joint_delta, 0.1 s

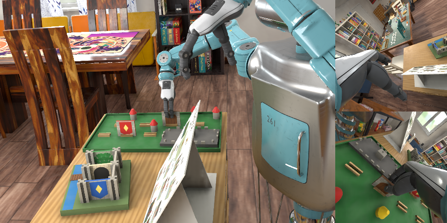R joints 86 117 -101 89 136 -70 -100, 220 -580 61, 0 0 -100, 56 83 0, 6, tips 16 37 125, 21 58 126, 4 57 126. L joints 132 24 -64 94 88 -115 69, 433 99 475, 0 0 -100, -100 0 0, 96, tips 15 12 123, 21 -106 124, 4 -106 125. Torso joints 280. Base. Camera 859 812 734, -38 -84 -40, -89 44 -8

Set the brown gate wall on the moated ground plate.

R500500500500500500500494t499504500i500496500m500496500 B500500500
